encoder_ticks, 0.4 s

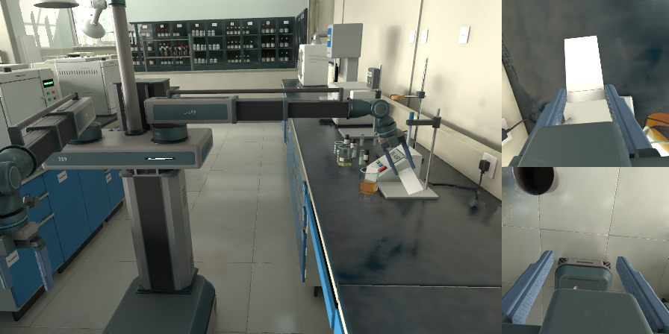R joints -17 137 163 0 -90 17, 719 38 977, 0 0 -100, 0 -100 0, 80. L joints 88 161 192 7 -64 -97, 111 1027 1002, 13 43 -89, -11 -89 -44, 49. Torso joints 727. Camera 1281 556 1446, -94 -6 -35, -6 100 -3
1853,137,163,2048,1023,2243,80,3047,161,192,2132,1317,940,49,727

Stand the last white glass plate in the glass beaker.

1853,137,163,2048,1023,2243,80,3039,140,171,1946,1447,855,40,727
